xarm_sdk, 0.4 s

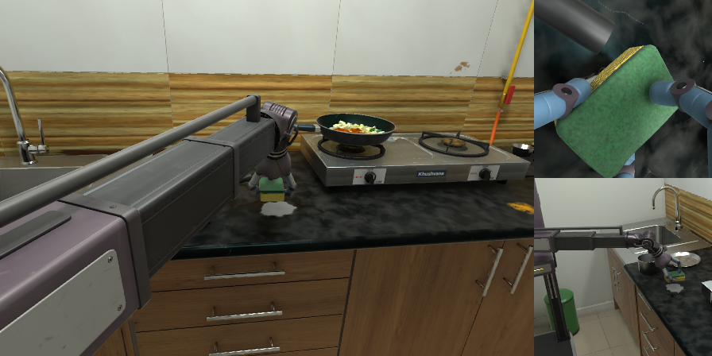R 434 806 68, 6 50 -86, 91 33 25, 55, tips 0 -37 147, 28 16 146, -32 20 147. Camera 298 -4 462, 14 90 -41, 99 -14 3
arm.set_servo_cartesian([433.7, 805.7, 67.6, 163.7, -26.0, 117.3])
arm.set_gripper_position(330)
arm.move_thumb(0.0, -37.0, 146.7)
arm.move_index(28.0, 16.0, 146.1)
arm.move_middle(-31.6, 20.3, 146.8)

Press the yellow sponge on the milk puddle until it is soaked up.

arm.set_servo_cartesian([433.8, 806.1, 65.8, 163.6, -26.0, 117.6])
arm.set_gripper_position(242)
arm.move_thumb(0.0, -33.6, 146.1)
arm.move_index(27.7, 15.7, 146.1)
arm.move_middle(-28.9, 17.3, 146.1)
